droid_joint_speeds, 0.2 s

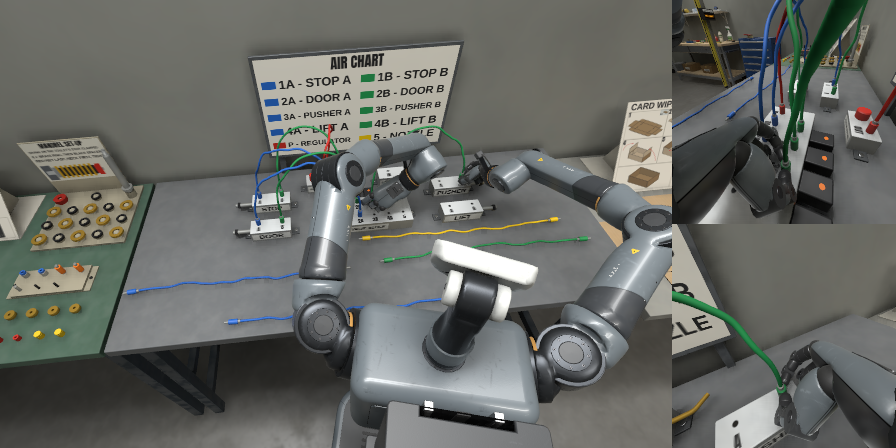R joints 102 62 -110 81 -89 26 -88, 720 -119 49, 25 61 -75, 87 -48 -10, 1, tips 16 34 107, 25 58 109, 6 45 63, -13 42 57. L joints 116 30 -125 65 -67 103 14, 582 158 47, 37 40 -84, 79 -60 7, 3, tips 18 -32 108, 25 -57 108, 6 -46 63, -14 -43 56. Torso joints 517. Base. Camera -181 122 854, 62 12 -77, 16 -99 -3

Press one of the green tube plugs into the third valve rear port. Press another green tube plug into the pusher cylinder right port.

[0.00, 0.00, 0.00, 0.00, 0.00, 0.00, 0.00, 0.95, -0.001, -0.016, 0.001, 0.000, 0.016, 0.001, 0.000, 0.000, 0.000, 0.000, 0.000, 0.000, 0.00, 0.00, 0.00, 0.00, 0.00, 0.00, 0.00, 0.93, -0.001, 0.017, 0.001, 0.000, -0.011, 0.001, 0.000, 0.000, 0.000, 0.000, 0.000, 0.000, 0.000, 0.000, 0.000, 0.00]
